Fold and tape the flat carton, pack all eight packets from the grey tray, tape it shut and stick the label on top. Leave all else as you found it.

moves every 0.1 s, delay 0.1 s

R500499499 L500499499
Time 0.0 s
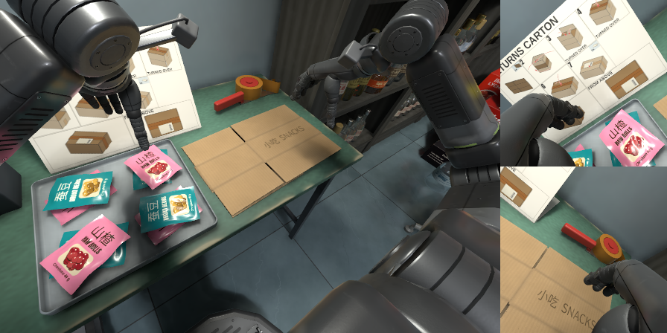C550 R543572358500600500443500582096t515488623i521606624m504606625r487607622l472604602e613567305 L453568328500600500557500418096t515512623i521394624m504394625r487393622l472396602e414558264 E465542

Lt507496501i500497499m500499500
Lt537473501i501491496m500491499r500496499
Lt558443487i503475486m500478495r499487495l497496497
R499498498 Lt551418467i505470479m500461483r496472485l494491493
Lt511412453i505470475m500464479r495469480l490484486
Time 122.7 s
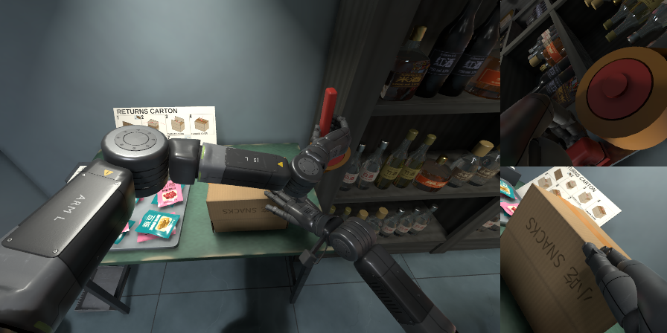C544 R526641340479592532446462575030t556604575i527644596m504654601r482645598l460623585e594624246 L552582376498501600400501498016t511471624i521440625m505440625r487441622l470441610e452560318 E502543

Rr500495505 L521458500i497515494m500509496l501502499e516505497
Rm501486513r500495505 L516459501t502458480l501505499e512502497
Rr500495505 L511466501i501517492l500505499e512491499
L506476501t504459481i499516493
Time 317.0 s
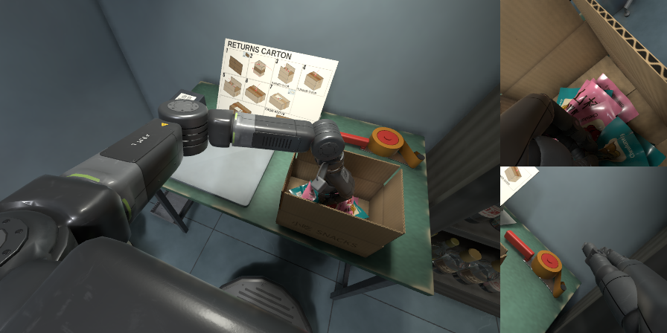C554 R624590295503596528512472595030t556604575i527644597m504654602r483645598l460623585e627540182 L553642323480598507409478535000t516462623i522447626m503449626r487451622l471449610e465578332 E522553

Lt499532500i499469498m501472498r500468498l502470498
Lt500519499i499475495m501480496r502480498l503484497
Li500489497m501486495r502491499l502492498
Li500494499m501489497
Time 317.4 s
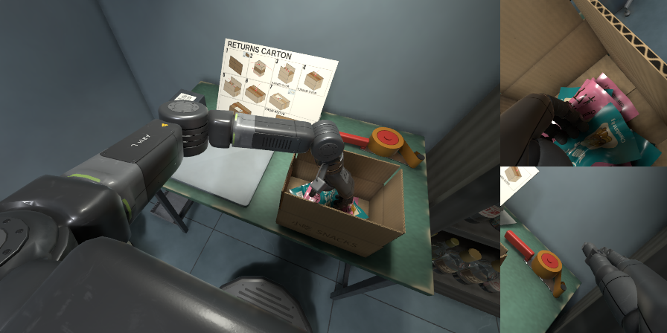C554 R624590296503596528512472595030t556604575i527644597m504654602r483645598l460623585e627540182 L553642323480598508409479535068t515494624i520411624m504412625r487412622l472412610e465579332 E522553

hold
Li500503501m500503502l500499500
L499497500m499507503
L499488500i500504501
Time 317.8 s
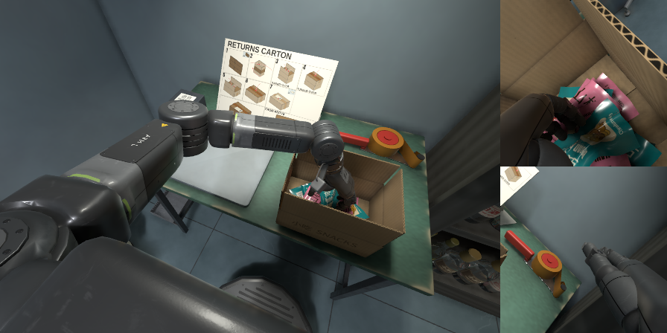C554 R624590295503596528512472595030t556604575i527644597m504654602r483645598l460623585e627540182 L553642323480598508409479535073t515495624i521409625m505406624r488411622l473410609e465578332 E522553

L499477500m499504501
L499471500
L499470500m500501500
L499471500
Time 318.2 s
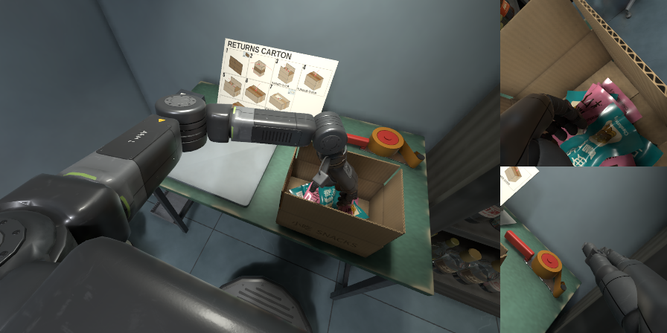C554 R624590295503596528512472595030t556604575i527644597m504654602r483645598l460623585e627540182 L553634323480598508409479535068t515495624i521412625m504411625r488411622l473410609e464574334 E522553

L499472499
L499482499
hold
hold
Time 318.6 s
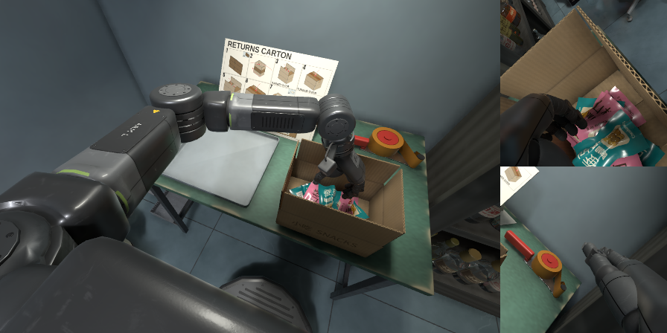C554 R624590296503596528512472595030t556604575i527644597m504654602r483645598l460623585e627540182 L553625323480598508409479535068t515495624i521412625m504412625r488411622l473410609e464570335 E522553

hold
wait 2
L498499500
hold
hold
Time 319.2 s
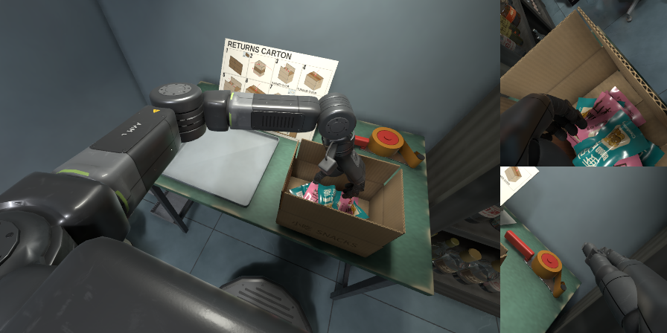C554 R624590295503596528512472595030t556604575i527644597m504654602r483645598l460623585e627540182 L553625323480598508409479535068t515495624i521412625m504412625r488411622l473410609e464570335 E522553

hold
L499477500t500505500i500494500m500495500r500495500l500495498e500486503
L498455500t500511500i500489500m500489500r500489500l500492497e500474506
L497443503500499498500l500492497e498471506
L493448507499497497500t500506500l499493497e492476505
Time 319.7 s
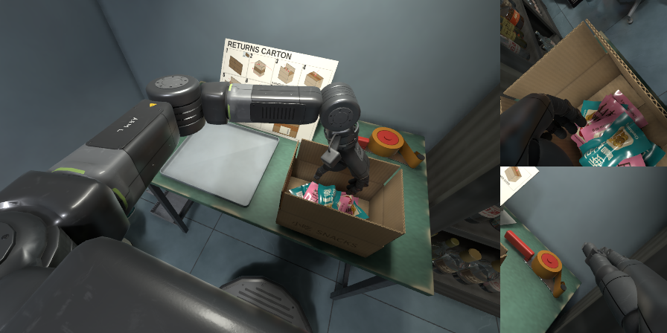C554 R624590295503596528512472595030t556604575i527644597m504654602r483645598l460623585e627540182 L553616323480598508409479535078t515500624i521406625m504407625r488406622l473407608e464565336 E522553

L487452517498493494500
L482460523497490491500
L485475518497493493500
hold
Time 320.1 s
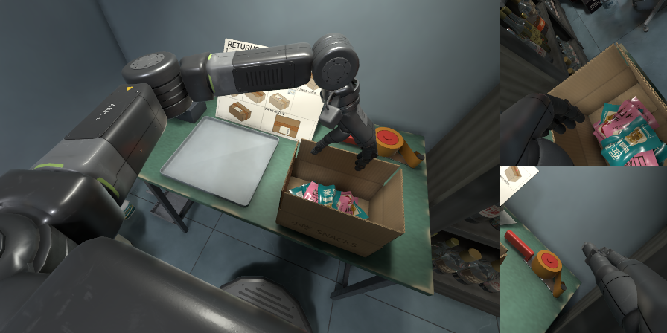C554 R624590296503596528512472595030t556604575i527644597m504654602r483645598l460623585e627540182 L549597329488599504405487528090t515506624i521401625m504401625r488400622l472400605e455558338 E522553

hold
hold
hold
Lt505497501i501497499m500499500
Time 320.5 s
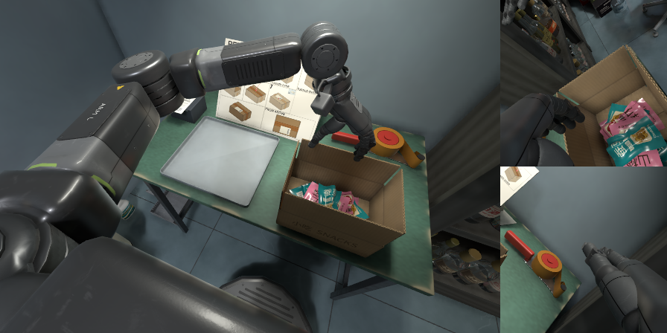C554 R624590295503596528513472595030t556604575i527644597m504654602r483645598l460623585e627540182 L548595331490599503404490526090t515506624i521401625m504401625r488400622l472400605e453558338 E522553

Lt532478500i502490497m500491500r500496499
Lt555450488i504471486m500475496r499488497l498495497
Lt552425468i505463477m500461488r496468487l494490494
Lt518416453i504468476m501458479r495463480l489479482
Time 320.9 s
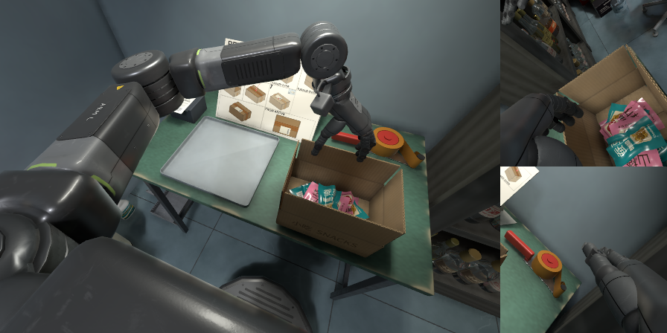C554 R624590295503596528512472595030t556604575i527644597m504654602r483645598l460623585e627540182 L547595331490599503404490526082t547487625i523389621m504390625r487396621l472400605e453558338 E522553

Lt487435460m501475485r496471481l490479481
Lt482465478m501489491l494487487
Lt485486491m500495494r499494494
Lt493496498i500499499l499497496
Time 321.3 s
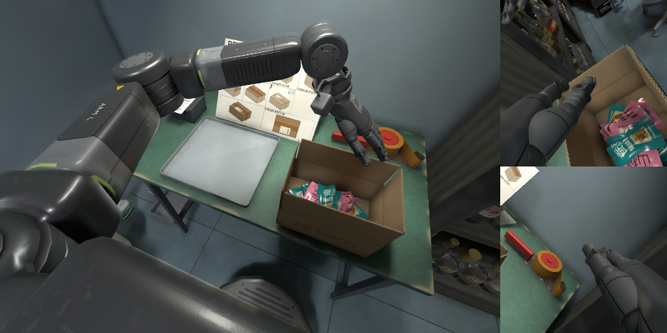C554 R624590295503596528512472595030t556604575i527644597m504654602r483645598l460623585e627540182 L547595331490599503404490526030t561399576i526357598m505350606r483357600l461380589e453558338 E522553

Rt503498501i500498502
Rt518481511i498490510m500493506r500498502 Lt498499500
Rt521453529i497479518m500483514r502489510l502498504
Rt500424544i495471522m500468520r503480516l505493509
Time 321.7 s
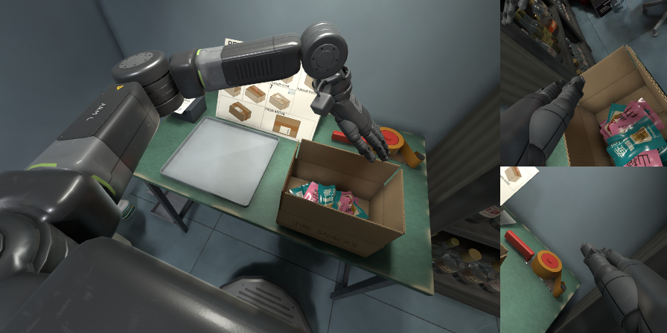C554 R624590295503596528512472595034t566595581i526638603m504650606r483644599l460623585e627540182 L547595331490599503404490526030t556396574i527356597m504347602r482356598l461380589e453558338 E522553

Rt457410539i496472517m500464515r504474518l509486514
Rt441427523m500470510r503480512l509485513
Rt458457505i499491504m500484503r502483508
Rt481480497r501488504l503494504
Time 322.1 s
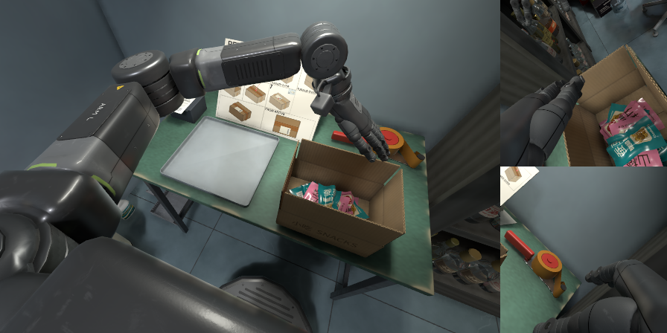C554 R624590295503596528512472595087t538507626i521606624m504612624r487618617l469610598e627540182 L547595331490599503404490526029t555396574i527356597m504347602r482356598l461380589e453558338 E522553

Rt491493498
Rt494497499r500497501 B498501504
B491504517
B480509535
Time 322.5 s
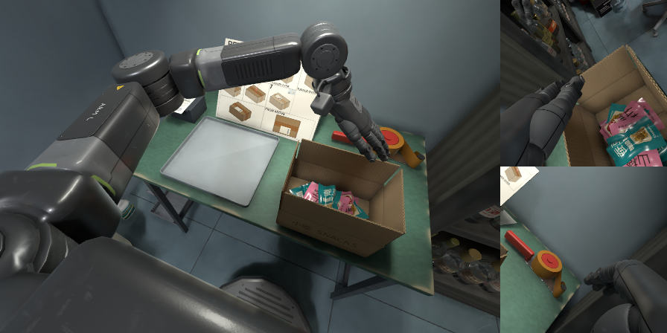C554 R624590295503596528512472595096t516488623i521606624m504607625r487607621l471604602e627540182 L547595331490599503404490526029t555396574i527356597m504347602r482356598l461380589e453558338 E522553

B471513551
B464515562
B461516568
B462516567
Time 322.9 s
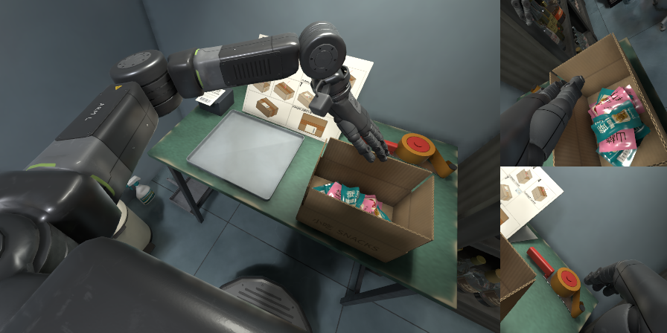C554 R623589295504596528512472595096t515488623i521606624m504607625r487607622l472604602e626540182 L547595330490599503404490526029t555396574i527356597m504347602r482356598l461380589e448558335 E522553

B466515559
B474511546
B484507530
B494503512
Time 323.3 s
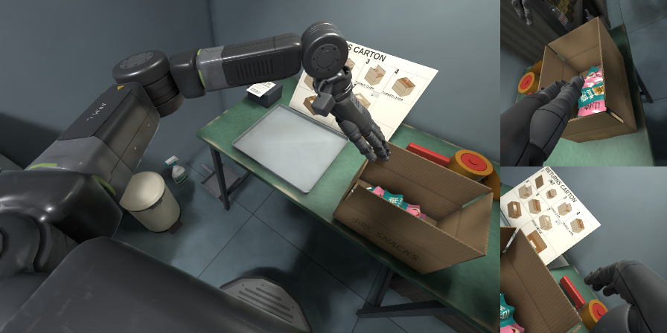C554 R624589296504596528512472595096t515488623i521606624m504607625r487607622l472604602e628540183 L548594331490600503404490526029t555396574i527356597m504347602r482356598l461380589e454558338 E522553

hold
hold
hold
hold
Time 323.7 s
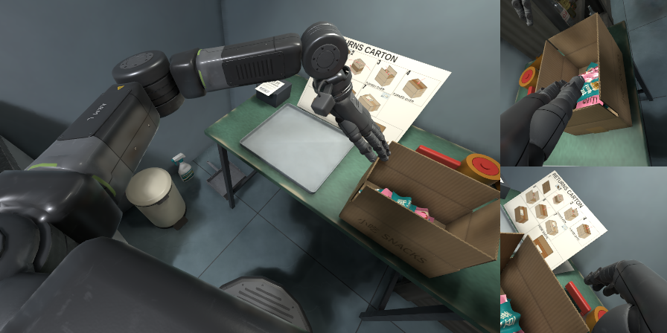C554 R624590295503596528513472595096t515488623i521606624m504607625r487607622l472604602e627540181 L548595331490599502404490526029t555396574i527356597m504347602r482356598l461380589e453558338 E522553

hold
hold
hold
hold
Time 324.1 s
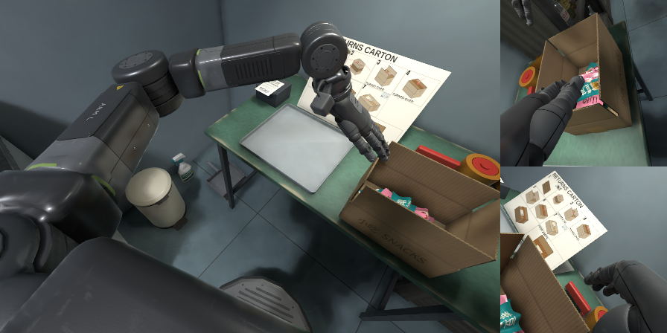C554 R624590296504596528512472595096t515488623i521606624m504607625r487607622l472604602e627540182 L547595331490599503404490526029t555396574i527356597m504347602r482356598l461380589e453558338 E522553

R499498500 L499499500
Re499501499 L498498500e501501501
Le501502502
Re499507499 Le502506502
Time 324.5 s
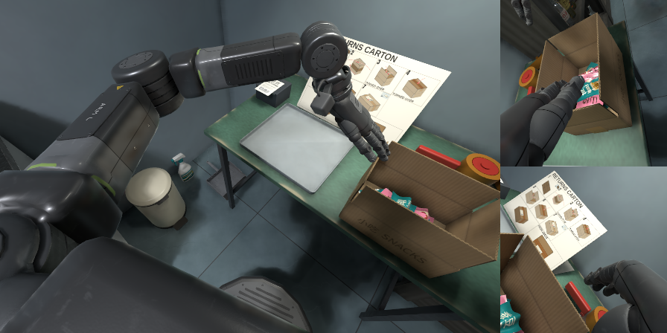C554 R624589295503596528513472595096t515488623i521606624m504607625r487607622l472604602e627540181 L547594331490599503404490526029t555396574i527356597m504347602r482356598l461380589e453557338 E522553

R499497500e498508498 L499497500e503508503
Re498510498 Le504510504
Re497512499 Le504511505
Re498511499 L499498500e504509504
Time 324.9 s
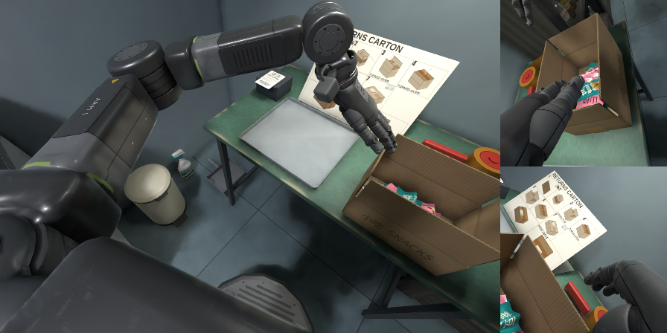C555 R623583293503596528513472595096t515488623i521606624m504607625r487607622l472604602e625537179 L546588329490599502404490526029t555396574i527356597m504347602r482356598l461380589e453554338 E522553

R498499500e498510499 Le503509504
Re498507499 L499499500e503506503
R498501500 Le503506502
R499498500
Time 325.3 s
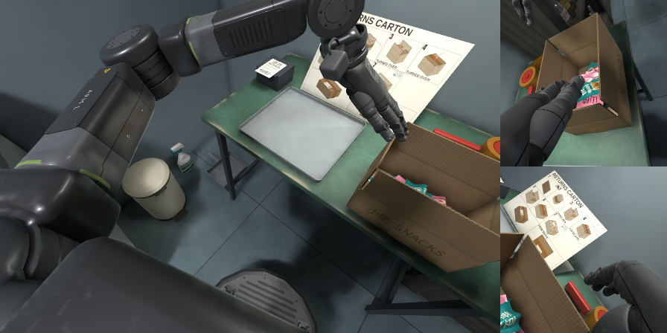C556 R622575291503596528512472595096t515488623i521606624m504607625r487607622l472604602e624534177 L545580326490599503404490526029t555396574i527356597m504347602r482356598l461380589e453550337 E522553

hold
hold
hold
hold
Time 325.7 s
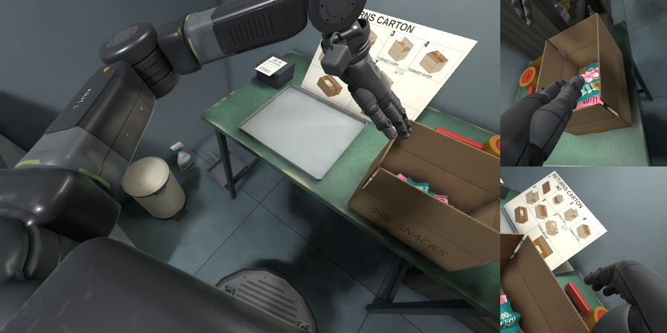C557 R622574291503596528512472595096t515488623i521606624m504607625r487607622l472604602e623533176 L545579326490599503404490526029t555396574i527356597m504347602r482356598l461380589e453550337 E522553

E498500
E483497
E455491
E420484
E388478
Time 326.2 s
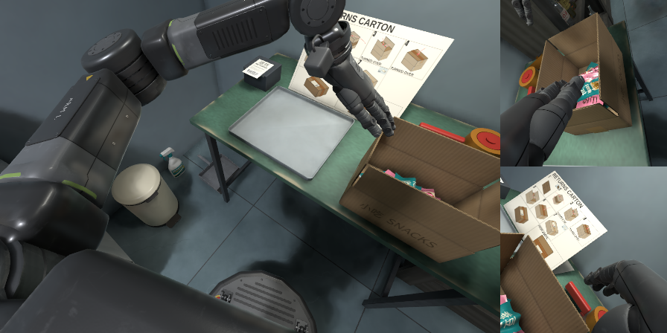C556 R616575302501596528504472596096t515488623i521606624m504607625r487607622l472604602e628533188 L536580330490599502402490517029t555396574i527356597m504347602r482356598l461380589e444551332 E517552

E367474
E360472
E368474
E390478
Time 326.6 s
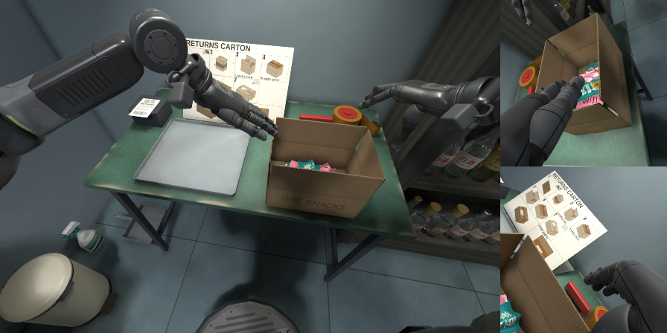C550 R564577349486596525454472584096t515488623i521606624m504607625r487607622l472604602e632535257 L482582333491599496407490465029t555396574i527356597m504347602r482356598l461380589e401553288 E487546

E425485
hold
hold
hold
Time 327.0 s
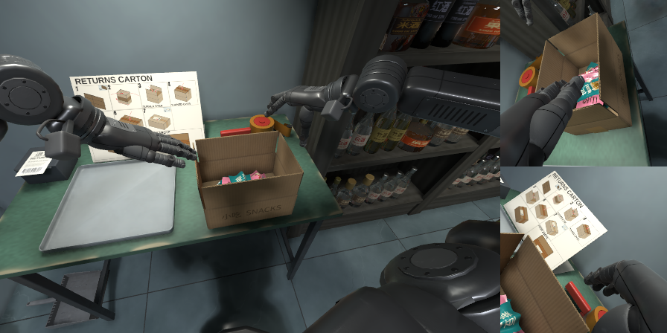C546 R523578363479596519430472565096t515488623i521606624m504607625r487607622l472604602e617537297 L450583321492599493423490437029t555396574i527356597m504347602r482356598l461380589e388554252 E468542

hold
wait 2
R499499499501499500500 L499500499
R500501501502493500500 L497503500
R500504504504486500500 L494507502501499499500
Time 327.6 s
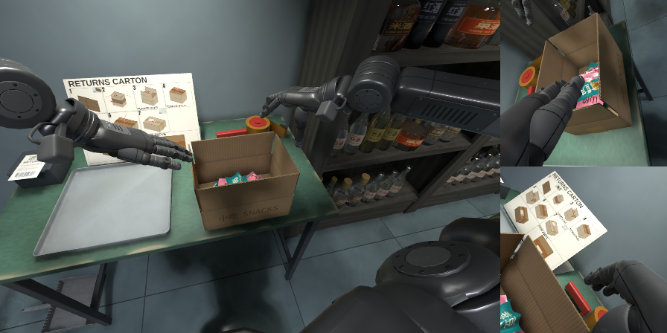C545 R522578363479596519428472564096t515488623i521606624m504607625r487607622l472604602e617537298 L449583321492599493423490436029t555396574i527356597m504347602r482356598l461380589e387554251 E468542

R501505506506483500500 L493509503501498499500
R500505506507482500500 L492509504501498499500
R500504506507482500500 L492509504501498499500
R500505505506482500500 L493509503
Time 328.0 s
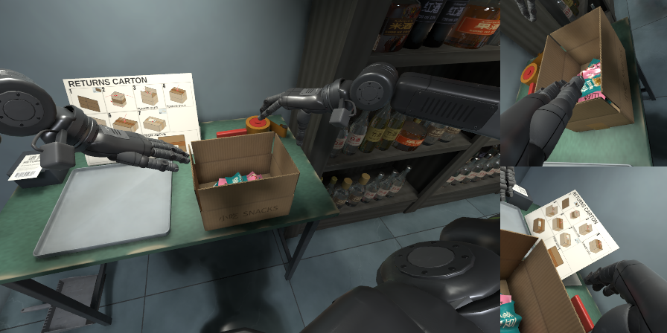C545 R522580365475595521417468546096t515488623i521606624m504607625r487607622l472604602e617539299 L447587322493600494425491435029t555396574i527356597m504347602r482356598l461380589e387557250 E468542

R500505505506482500500 L493509503501499499500
R500504505507482500500 L493509503502499499500
R500504506507482500500 L492509503502498499500
R501504506506482500500 L492508502501498499500
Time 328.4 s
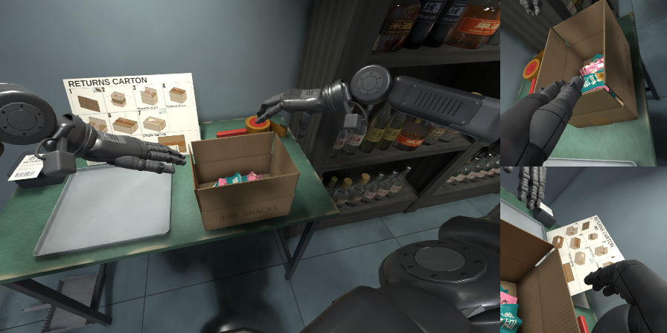C545 R522583368469593522409465521096t515488623i521606624m504607625r487607622l472604602e616546302 L444591324495600495426493433029t555396574i527356597m504347602r482356598l461380589e386559249 E468542

R501505505506482501500 L493508503501498499500
R500505505507482501500 L493509503501499499500
R500505505507482500500 L493509503501499499500
R500504505506483500500 L493508503501499499500
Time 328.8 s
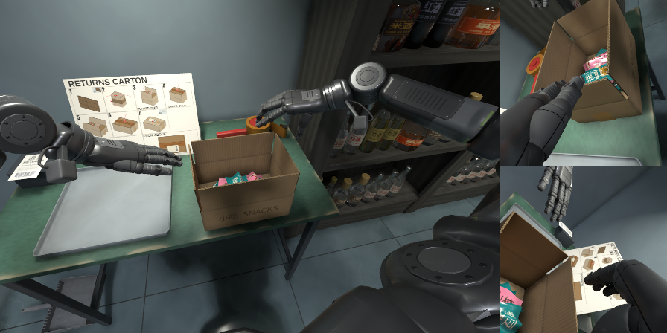C545 R522585370462590521407463494096t515488623i521606624m504607625r487607622l472604602e613552307 L441595326496600497427495432029t555396574i527356597m504347602r482356598l461380589e385562248 E468542

R500502503504489500500 L495505501501499499500
hold
hold
hold
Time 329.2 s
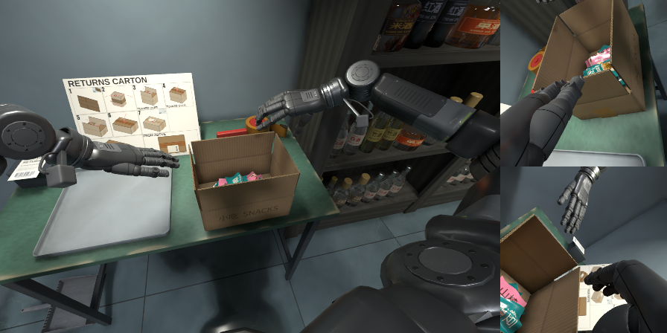C546 R522586372459589520410464476096t515488623i521606624m504607625r487607622l472604602e610556310 L439597327498600498428497431029t555396574i527356597m504347602r482356598l461380589e385564246 E468542

hold
hold
hold
L500499499
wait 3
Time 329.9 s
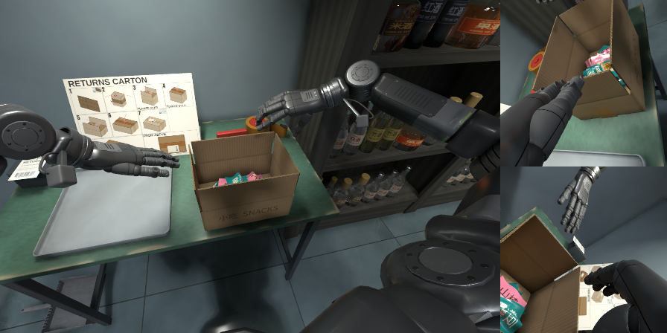C545 R522586372459589520410464477096t515488623i521606624m504607625r487607622l472604602e610556311 L439597327498600498428497431029t555396574i527356597m504347602r482356598l461380589e385564247 E468542

R500518498 L501516498
R499535497 L503532498
R493536496500500499500 L508533499e502515500
R487523495 L513520501e504507505
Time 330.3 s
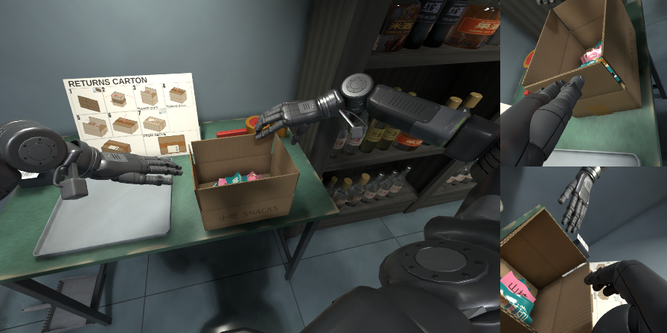C546 R522597371459589520410464477096t515488623i521606624m504607625r487607622l472604602e610557311 L441607327498600497428497431029t555396574i527356597m504347602r482355598l461380589e385569246 E468542

R481511494 L519508503499499501500
R478503493 L523500504498499502500
R475499492 L525495505497500504500
R476500493 L523495505496500505500
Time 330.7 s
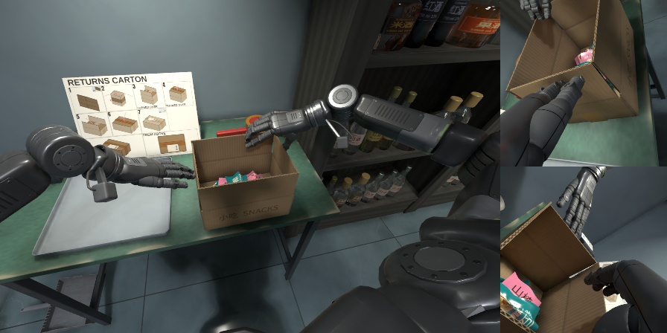C546 R515600369460589520409465477096t515487623i521606624m504607625r487607622l472604602e608560313 L448608328496600495429494430029t555396574i526357598m504347602r482355598l461380589e388568250 E468542

R484500495 L515496503497500504500m500500501
R493499497t500506502 Li502498498m501499499
Rt501509503 L502498499
Rt501510504 Lm501498497
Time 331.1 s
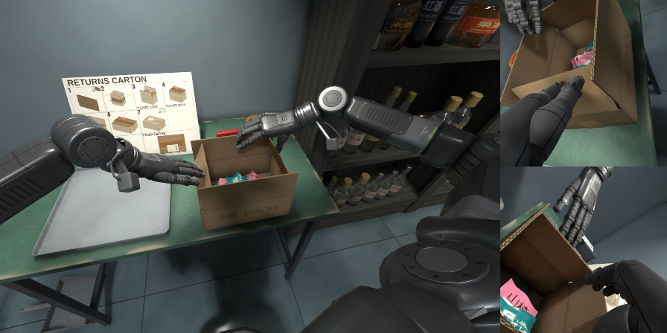C546 R510600368460589520409465477096t514481620i521606624m504607625r487607622l472604602e606562315 L453607330491599492430488430028t555396574i526357598m504348604r482355598l461380589e393566256 E468542

Rt501512504 Li502501500m501497497
Rt501513504 L501499498500501500500m501498498
Rt501513504 Li502500499m501498498
Rt501513504 L500499498i502497496m502497496
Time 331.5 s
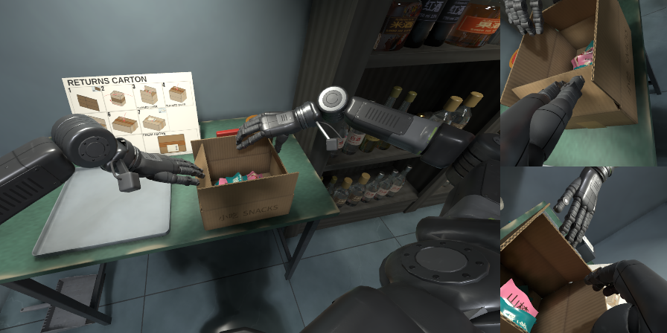C546 R510600368460589520409465477096t515486622i521606624m504607625r487607622l472604602e606563315 L453607329491599492430488430027t555396574i527359599m503348604r482355598l461380588e393566256 E468542

L500499499i502497496m502496496
Rt501507502 Lm502496496
Rt501504501 Lm502497496
Rt500501500 Lm502497496
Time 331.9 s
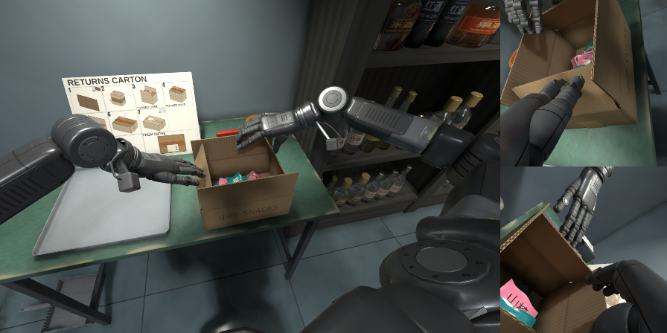C546 R510600368460589520409465477096t515489622i521606624m504607625r487607622l472604602e606563315 L453608329491599492430488430029t555396574i527357596m504347603r482355598l461379588e393566256 E468542

Rt500499500
Rt500497499 Lm502497495
Rt500497499 Lm502497496
Rt501499500 Li500498498m502496495
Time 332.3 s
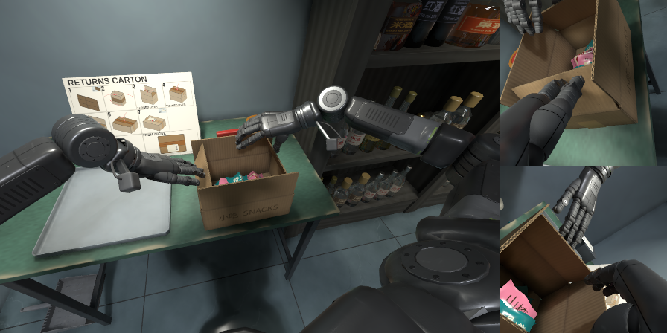C546 R510600368460589520409465477096t514484620i521606624m504607625r487607622l472604602e606563315 L453607330491599492430488430029t555396574i527357597m504347603r482355598l461379588e393566256 E468542

hold
Rt501501501 Lm502497495
Lm502496494
Rt502501501 Li500499499m502496493
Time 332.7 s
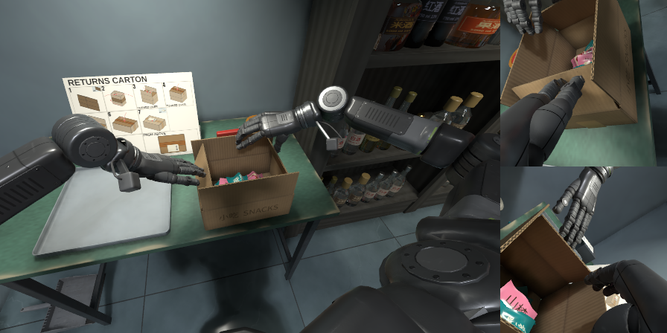C546 R510600368460589520409465477096t514482620i521606624m504607625r487607622l472604602e606563315 L453607330491599492430488430030t555396574i527356595m504346601r482355598l461379588e393566256 E468542

Lm502498496l499498497
hold
Li500499500m502496494
R494502497 L505500500498501501500m502495494
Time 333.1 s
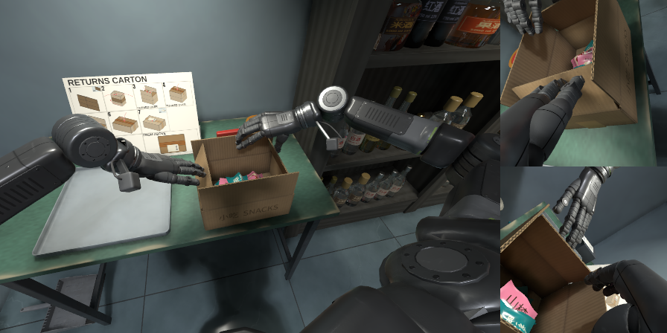C546 R510600368460589520409465477096t514482620i521606624m504607625r487607622l472604602e606563315 L453607330491599492430488430030t555396574i527356595m504346599r482355598l461379588e393566256 E468542

R485508495t502502501 L514503503496501504500m502499500
R480514494500500500500t502503501 L518506504494501506500
R480518494500500499500 L515509503494501507500m502501502
R482519495500501498500 L508512502494501506500m502502502
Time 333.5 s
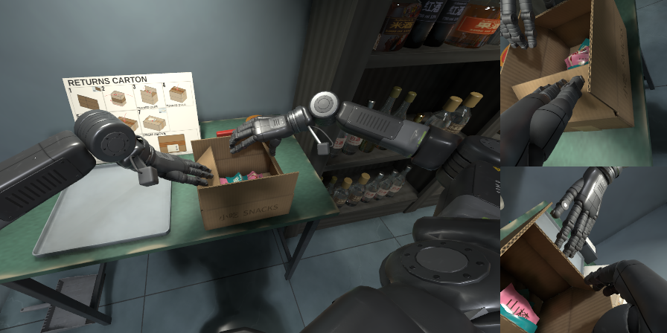C546 R504604367461590520409465477096t513479618i521606624m504607625r487607622l472604602e604565317 L458609331486598486430481431032t555396574i527355595m504344598r482355598l461380588e397564261 E468542

R483521495500501496500 L503514500495501505500m502502503
R485521496501502494500 L500514499495500505500m501504505
R487520497501502492500e489504509 L498513499495500505500m501504506
R489517498502503490500 L496510498496500504500m500506507
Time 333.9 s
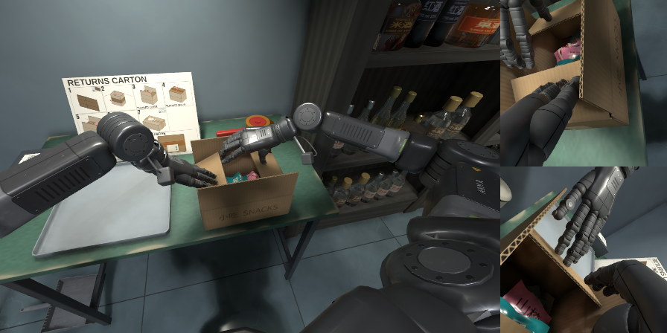C546 R499612366468592522406473479096t514481619i521606624m504607625r487607622l472604602e600569320 L459614331480596481432473432033t555396574i527355595m506342595r482355598l461380588e402565265 E468542

R490516499502504488500 L495507498497501503500m499507508
R490515499502504486500t503503502 L494506497497500503500m498507509
R491515500502505484500t503504502 L493505497496500503500m498507509
R493512500502504487500 L494504498m499507508
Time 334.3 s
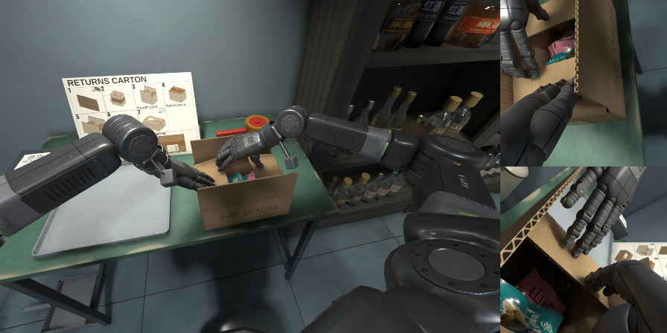C546 R496618366487596525402492483096t514479618i521606624m504607625r487607622l472604602e594570324 L458616331478595479432469434031t555396574i527355595m506344599r482355598l461379588e403565266 E468542

R496507499 Lm499506506
hold
Lm498504504
Lm499503503
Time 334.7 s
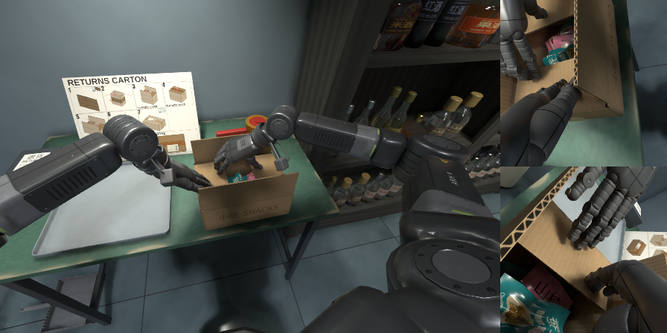C546 R495620366496596527401500485096t514479618i521606624m504607625r487607622l472604602e590571327 L457617331477594477432467434030t555396574i527355595m505348603r482355598l461379588e404565266 E468542

Ri501499500 L496498497500499500500m499502503
L484488490505497496500e478496483
L472477483510494491500
L471472478513492488500m500499499
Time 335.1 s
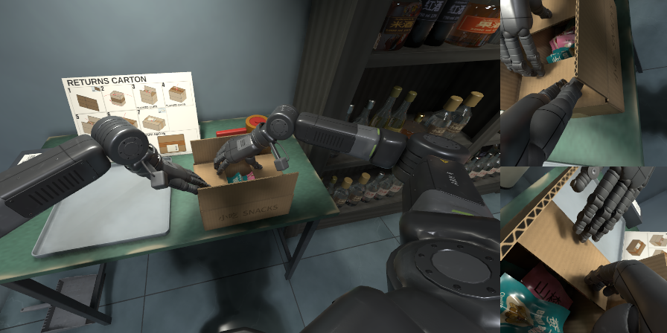C546 R495620366496596527401500485096t515480619i521606624m504607625r487607622l472604602e590571326 L453614329480596480433472431029t555396574i527355595m504350605r482355598l460379588e400565263 E468542

L480475476514492488500m500497497
Rt501504502 L495482477514492488500m501497496
L507488478515493489500
L515493477515493489500
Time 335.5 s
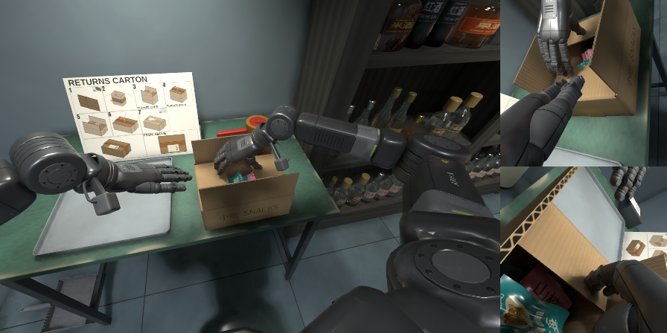C546 R495620366496596527401500486096t515480619i521605624m504607625r487607622l472604602e590571327 L448606321498600499439499421030t555396574i527355595m504347603r482355598l460379588e385566246 E468542

L519494476515493489500
L520495477515494490500
Ri501498500 L521497481515495491500
Ri501497501 L523501487516495493500
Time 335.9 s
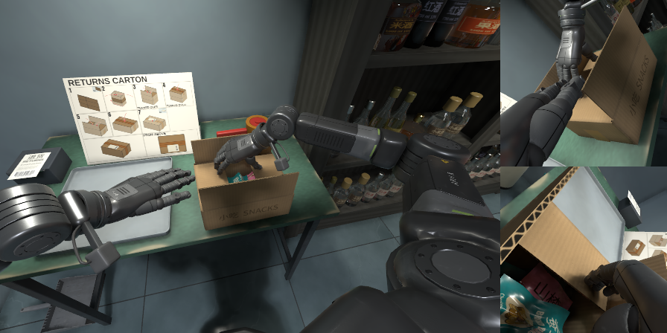C546 R495620366496596527401500486096t515481619i521606624m504607625r487607622l472604602e590571327 L456603313511597522448524418030t555396574i527355595m505347602r482355598l460379588e379574233 E468542

Ri501495501 L526505495518496496500
Ri501492502 L529509502519497499500
Rt501503501i501492502 L531512508520498502500e526545503
Ri500489503 L531514511520498503500e531546503
